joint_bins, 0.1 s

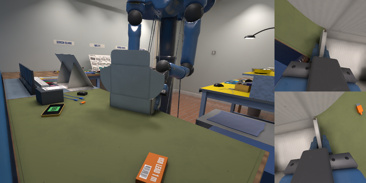R joints -24 -1 104 -14 -76 24, 510 -82 37, 51 -3 -86, 0 -100 4, 18. L joints -13 -4 105 -7 -73 15, 513 144 28, 50 1 -87, 2 -100 0, 13. Torso joints 695. Base. Camera 1169 379 272, -87 -44 -23, -46 89 4

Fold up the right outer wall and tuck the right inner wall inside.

128 128 128 127 128 127 23 128 128 128 128 128 128 12 128 128 128 128
